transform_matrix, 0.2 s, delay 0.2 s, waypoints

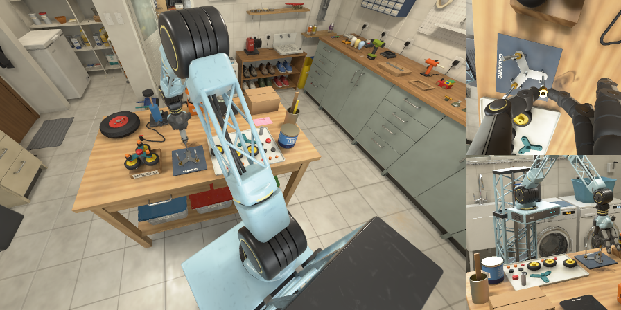R 754 -20 1011, 0 0 -100, 99 -17 0, 12, tips 0 -19 175, 30 108 170, 0 16 178, -30 94 177. Camera 4 160 1711, 54 -37 -76, -56 -83 0
matrix: 0.171 0.985 0.001 0.754 0.985 -0.171 0.002 -0.020 0.003 0.001 -1.000 1.011; gripper: 0.012; thumb: 0.000 -0.019 0.175; index: 0.030 0.108 0.170; middle: 0.000 0.016 0.178; ring: -0.030 0.094 0.177

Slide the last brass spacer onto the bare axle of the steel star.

matrix: 0.171 0.985 0.001 0.754 0.985 -0.171 0.002 -0.020 0.002 0.001 -1.000 0.964; gripper: 0.000; thumb: 0.000 -0.011 0.173; index: 0.030 0.109 0.169; middle: 0.000 0.005 0.174
